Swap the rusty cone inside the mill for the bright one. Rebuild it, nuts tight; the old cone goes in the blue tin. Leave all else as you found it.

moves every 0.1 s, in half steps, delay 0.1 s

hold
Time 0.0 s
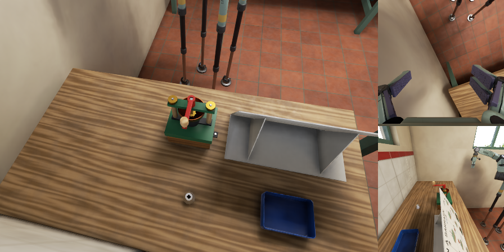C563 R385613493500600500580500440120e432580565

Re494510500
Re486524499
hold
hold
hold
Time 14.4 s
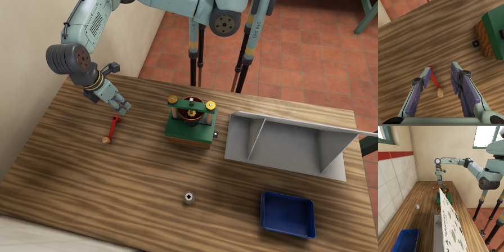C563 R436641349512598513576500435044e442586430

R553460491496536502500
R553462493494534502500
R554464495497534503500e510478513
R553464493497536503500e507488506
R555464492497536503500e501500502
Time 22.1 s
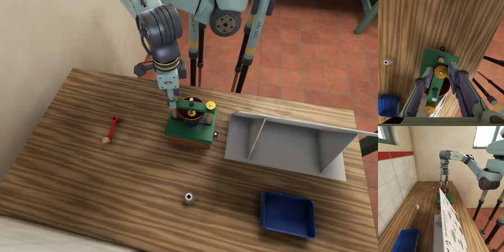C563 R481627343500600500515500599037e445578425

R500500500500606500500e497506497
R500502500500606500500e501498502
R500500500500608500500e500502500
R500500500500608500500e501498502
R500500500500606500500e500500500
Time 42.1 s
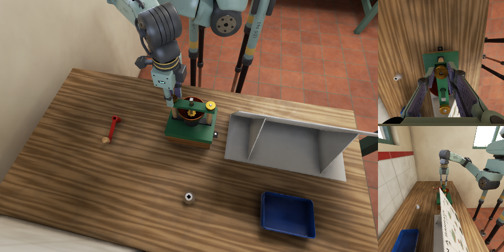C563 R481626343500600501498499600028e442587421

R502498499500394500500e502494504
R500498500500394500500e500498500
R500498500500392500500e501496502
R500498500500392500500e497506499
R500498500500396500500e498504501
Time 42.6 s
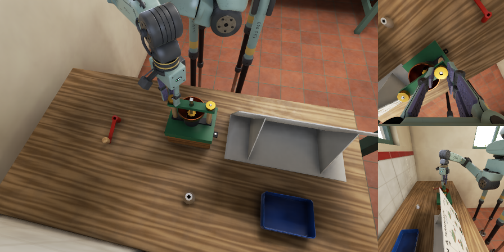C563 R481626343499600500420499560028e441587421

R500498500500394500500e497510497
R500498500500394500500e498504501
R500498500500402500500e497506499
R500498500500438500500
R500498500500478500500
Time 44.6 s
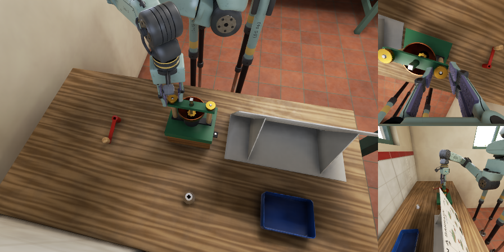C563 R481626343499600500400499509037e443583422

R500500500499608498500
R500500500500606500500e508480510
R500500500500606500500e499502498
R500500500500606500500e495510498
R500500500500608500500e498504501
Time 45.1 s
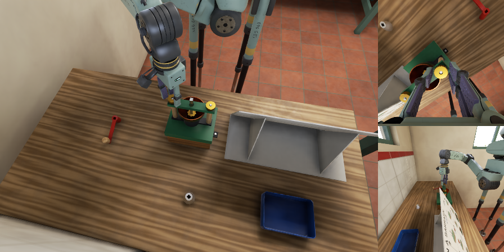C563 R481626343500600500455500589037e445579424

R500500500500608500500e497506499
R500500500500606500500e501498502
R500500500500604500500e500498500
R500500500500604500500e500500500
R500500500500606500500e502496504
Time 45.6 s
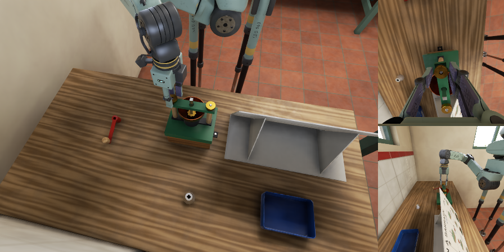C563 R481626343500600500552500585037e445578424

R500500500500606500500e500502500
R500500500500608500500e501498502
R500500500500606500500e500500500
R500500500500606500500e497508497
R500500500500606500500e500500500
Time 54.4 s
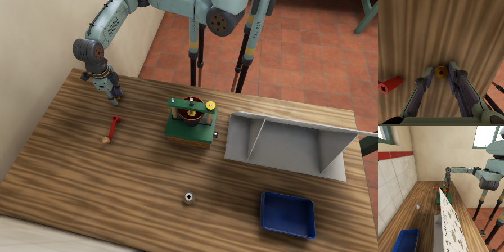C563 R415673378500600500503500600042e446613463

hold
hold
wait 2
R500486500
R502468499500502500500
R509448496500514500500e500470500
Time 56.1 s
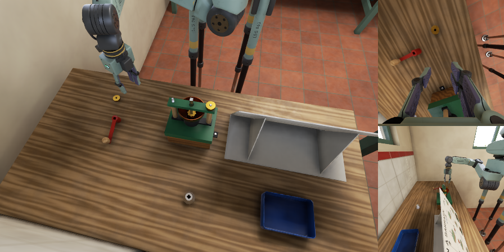C563 R444636366499600500564500576045e447587455

R579452465499536498500e507450465
R579456465499536498500e500466459
R580458464499536498500e495478452
R582460464499538498500e492486445
R582460464499538498500e485502433
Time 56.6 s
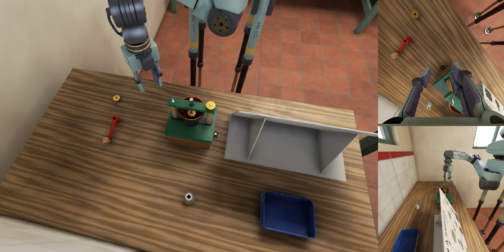C563 R469623355499600500589501546045e447578443

R582464464500536500500e486502426
R582468464500536500500e491500421
R582470464499538498500e496498417
R581476466499538498500e504488422
R581482466499536498500e516472430
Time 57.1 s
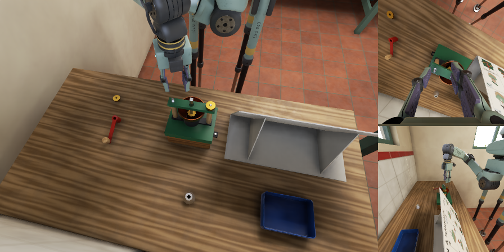C563 R489615346499600500599501517045e445577422

R579488465499536498500e518480428
R573496467499536498500e514492429
R566508470500536500500e513500432
R554524478500538500500e512500450
R537540485499534498500e502514464
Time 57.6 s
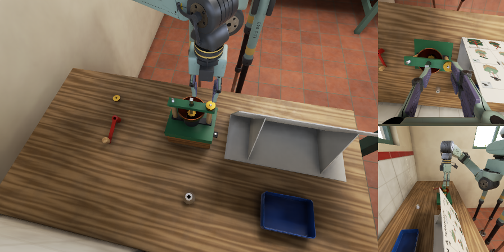C563 R508616338499600501598501482045e450573403

R518546492499522498500e490536472
R506546498499510498500e487538484
R500536500
R500522500
R500510500
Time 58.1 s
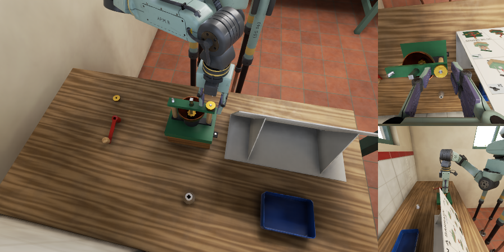C563 R511626337500600500596500471045e448580399

hold
hold
R500500500500500500474
hold
hold
hold
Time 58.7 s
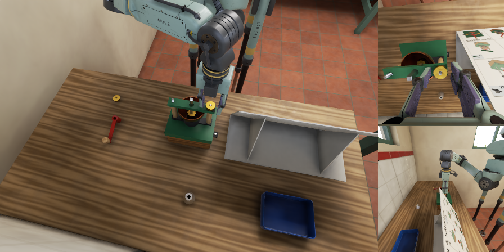C563 R511627337500600500596500471038e448580399

hold
hold
hold
hold
hold
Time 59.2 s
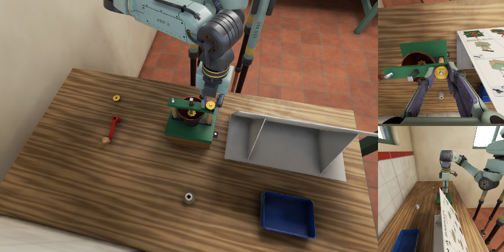C563 R511627337500600500596500471028e448580400

hold
R502498499500456500500
R502498499500410500500e491542478
R502498499500394500500e494530485
R502498499500394500500e497514493
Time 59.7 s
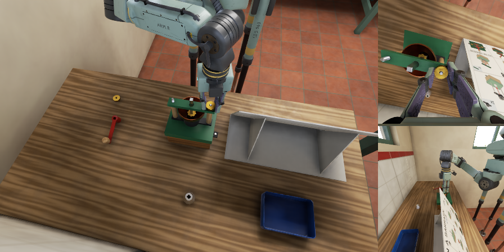C563 R511627337499600500597501523028e446586397

R502498499500392500500e499502498
R502498499500396500500e499502498
R500498500500394500500e500500500
R500498500500392500500e500496504
R500498500500394500500e500502500
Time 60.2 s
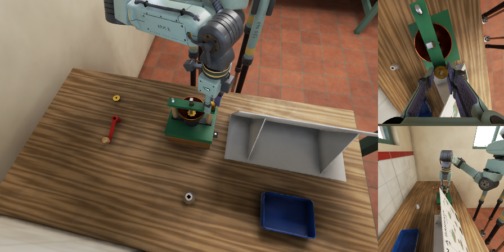C563 R511627337499600500532501595028e446586397

R500498500500394500500e501498502
R500498500500394500500e500500500
R500498500500396500500e498502501
R500498500500394500500e499498503
R500498500500394500500e499502498
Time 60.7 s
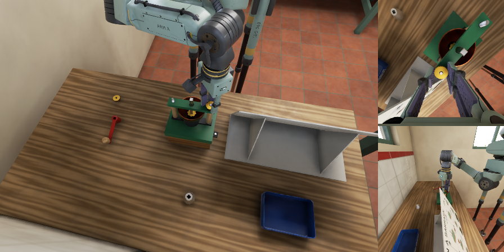C563 R511627337500600499437500577028e446587397

R500498500500396500500e500498500
R499498498500396500500e500500500
R499498498500394500500e502498499
R499498498500394500500e500508494
R499498498500396500500e500504496
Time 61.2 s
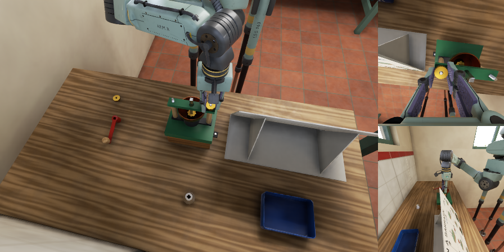C563 R511627337500600500401500489028e446588396

R499498498500402500500e498516490
R501498497500440500500
hold
hold
hold
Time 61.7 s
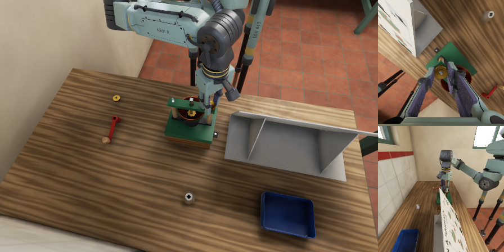C563 R511627337500600501417500445028e446590394

R500500500500500500500
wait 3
R500500500500500500510
R500500500500500500509
hold
hold
R500500500500518500500
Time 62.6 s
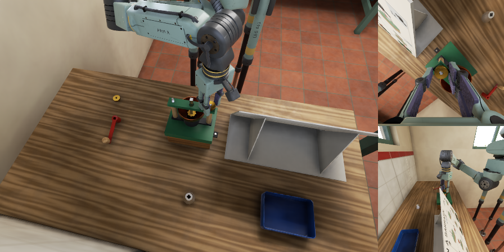C563 R511627337500600501417500445037e446591394

R500498500500560500500e503470518
R500498500498594501500e506450530
R500498500498604501500e510446530
R500500500500606500500
R500500500499606498500e505478513
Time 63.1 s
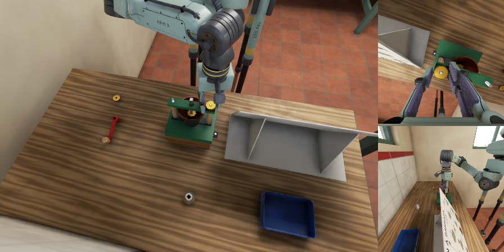C563 R511627337500600500401500511037e448579400

R500500500499608498500e500496504
R500500500500606500500e500500500
R500500500500606500500e499502498
R500500500500606500500e499504498
R500500500500606500500e503494501
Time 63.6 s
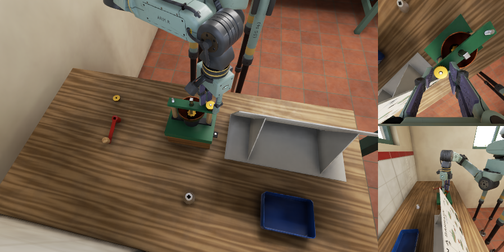C563 R511627337500600499458500591037e448579401

R499500498500608500500e502498499
R500498500500606500500e498506496
R500500500500606500500e500500500
R500500500500606500500e499500498
R500500500500606500500e501494502
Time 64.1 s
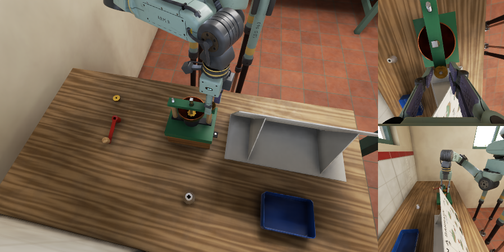C563 R511627337499600500555501584037e448579401

R500500500500608500500e501496502
R500500500500606500500e498508496
R500500500500608500500e498502501
R500500500500606500500e499498503
R500500500500608500500e500498500
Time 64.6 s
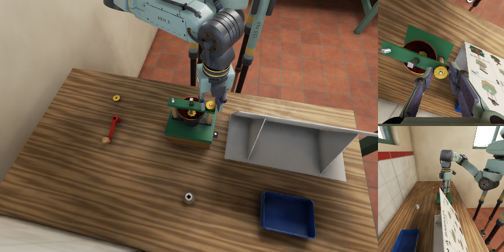C563 R511627337499600500600501498037e448578401

R500500500500608500500e500500500
R500500500500606500500e498502501
R500500500499608498500e498504501
R500500500499606498500e502496504
R500500500500606500500e500500500
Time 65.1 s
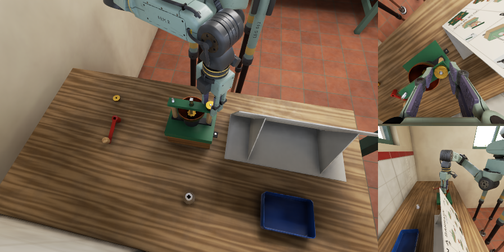C563 R511627337500600500542500409037e448578401

R500500500500608500500
R500500500500608500500e502490506
R501500502500588500500
R500500500500546500500e502496504
R500500500500514500500
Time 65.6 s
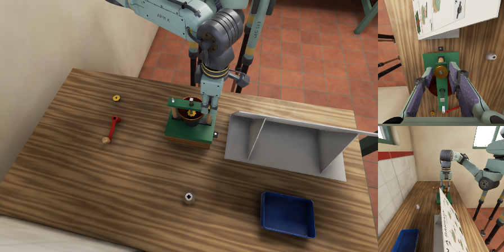C563 R511627337500600500463500407037e449575402

hold
R500500500500500500482
hold
hold
hold
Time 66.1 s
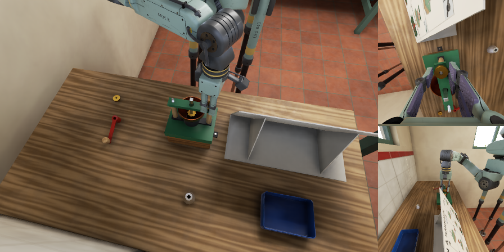C563 R511627337500600500461500408029e449576402

hold
hold
hold
hold
R500500500500484500500
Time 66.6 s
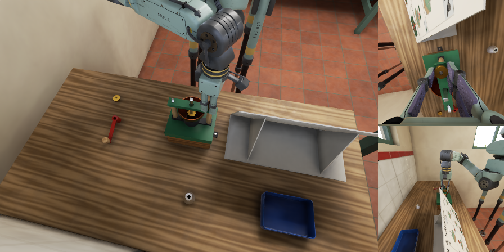C563 R511627337500600500461500408028e449576402

R500500500500442500500
R500500500500406500500
R500500500500394500500e488552472
R500500500500392500500e493532483
R500500500500394500500e498514490
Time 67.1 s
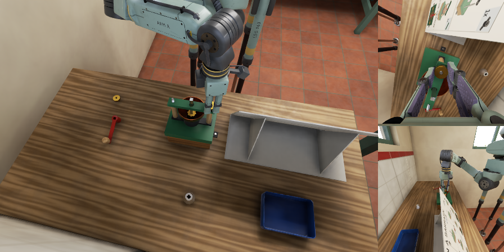C563 R511627337500600500531500405028e446586397

R500500500500396500500e500498500
R500500500500392500500e503500497
R500500500500392500500e502500499
R500500500500394500500e502498499
R500500500500394500500e500504496
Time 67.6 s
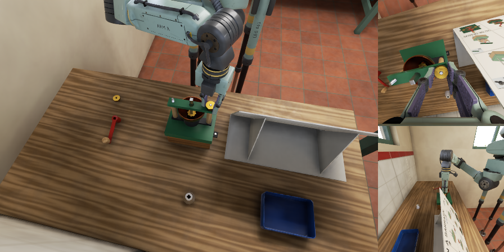C563 R511626337500600500597500476028e446587396

R500500500500396500500e502498499
R500500500500394500500e502500499
R500500500500394500500e500500500
R501500502500394500500e501496502
R501500502500394500500e499504498
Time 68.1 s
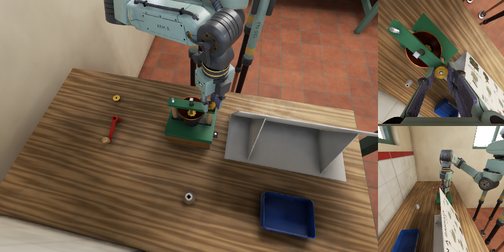C563 R511626337500600500572500569028e446587396

R501500502500392500500e500500500
R501500502500394500500e500502500
R501500502500392500500e500502500
R501500502500392500500e501498502
R501500502500392500500e499504498
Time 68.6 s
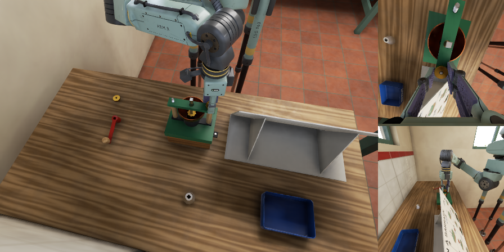C563 R511626337500600500479500598028e446587396

R501500502500392500500e499498503
R501500502500392500500e498502501
R501500502500394500500e498502501
R500500500500394500500e500492506
R500500500500394500500e498504501
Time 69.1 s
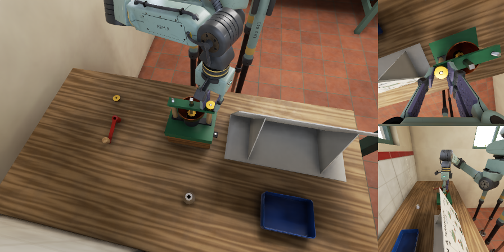C563 R511626337500600500406500534028e446586396

R500500500500394500500e497506499
R500500500500394500500e497514493
R500500500500410500500
R500500500500452500500
Re498504501
